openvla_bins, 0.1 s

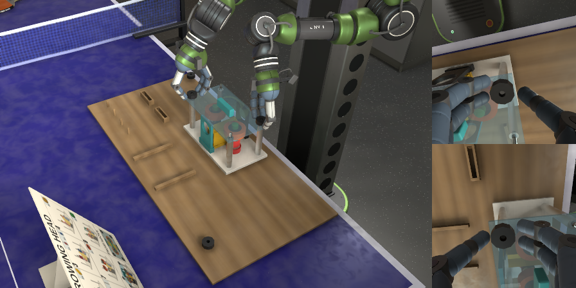R -68 -147 1305, -1 74 67, 84 -36 40, 33, tips 0 -26 145, 12 24 146, -12 25 146. L 123 -67 1220, -3 75 66, 27 65 -71, 33, tips 0 26 145, 12 -25 146, -12 -25 147. Base. Camera 901, 2 -75 -66

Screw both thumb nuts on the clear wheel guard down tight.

128 128 128 129 121 122 51 128 128 128 128 128 128 128 128 128 128 128 128 127 121 123 49 128 128 128 128 128 128 128 128 128 128 128 128
